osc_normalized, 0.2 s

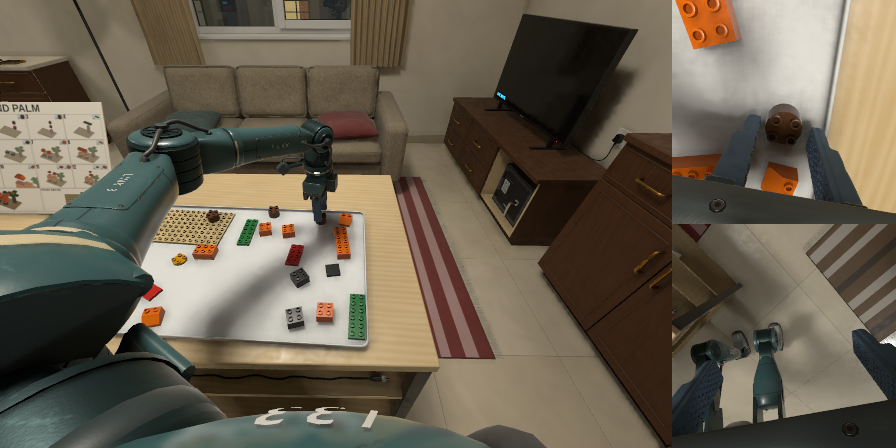R 391 -279 274, 0 0 -100, 0 -100 0, 110. L 571 374 40, 1 -1 -100, 95 30 0, 40. Base. Head 31 41. Camera 101 43 494, 65 39 -66, 51 -86 0

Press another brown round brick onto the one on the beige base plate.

[0.000, 0.000, 0.000, 0.000, 0.000, 0.000, -1.00, 0.001, -0.005, -0.071, 0.000, 0.000, 0.000, 0.27, 0.000, 0.000, 0.000, 0.000, 0.000]
